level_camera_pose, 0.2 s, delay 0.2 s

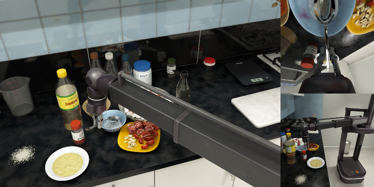R -186 695 767, -9 99 -12, 82 0 -57, 8. Camera 783, -2 59 81, 100 3 0
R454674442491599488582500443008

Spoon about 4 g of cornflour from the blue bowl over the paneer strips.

R453671441479593470582500443000
